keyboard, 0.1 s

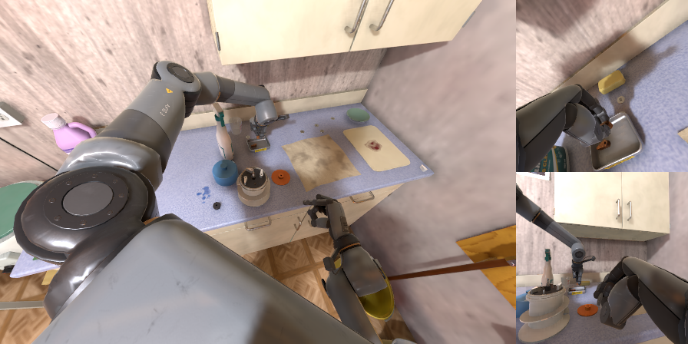R 161 506 242, -56 55 62, 30 -57 77, 0, tips 24 44 80, 23 47 124, 6 44 75, -13 40 67. L 11 583 654, 0 100 -1, 36 -1 -93, 5, tips 17 -35 123, 24 -56 125, 6 -57 122, -14 -43 56. Base. Head 30 54. Camera 645, 0 81 59, 100 0 0

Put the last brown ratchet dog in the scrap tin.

L> d4 f8 s3 x5
